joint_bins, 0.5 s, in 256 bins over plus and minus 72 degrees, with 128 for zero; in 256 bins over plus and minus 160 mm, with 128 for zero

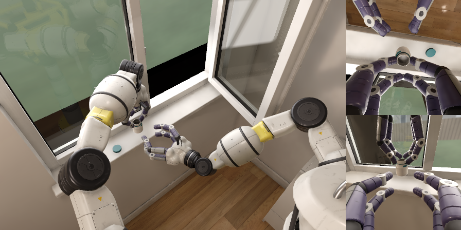R joints 110 8 -127 106 -5 -57 -140, 838 174 67, 82 56 -12, 56 -83 0, 67, tips 29 -46 234, 29 46 234, -29 46 235, -29 -46 234. L joints 119 13 -122 52 -62 85 151, 941 250 133, 15 9 -99, -49 87 0, 35, tips 30 29 235, 29 -31 235, -29 -13 229, -29 13 229. Torso joints 557. Camera 75 298 1038, 66 -21 -72, -31 -95 0

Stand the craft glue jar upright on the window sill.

131 133 127 140 128 121 127 84 128 128 128 128 128 128 128 128 128 128 128 128 123 130 127 126 126 124 125 25 128 128 128 128 128 128 128 128 128 128 128 128 128
